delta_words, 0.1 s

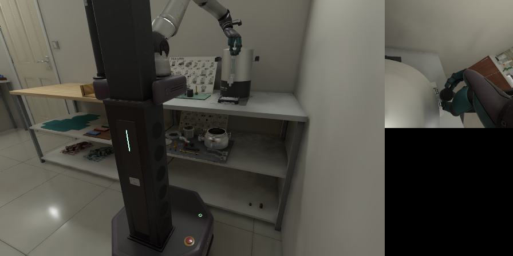R 248 -21 1148, 0 100 1, 39 0 -92, 31, tips 13 23 124, 24 70 125, 6 70 125, -9 40 59, -22 40 54. Base. Camera 1044, -1 37 93, 100 2 0

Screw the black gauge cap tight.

R left 1 near 1 ccw 33 open 1t500499500i500500500m500500500r500500500l500500500 B500500500
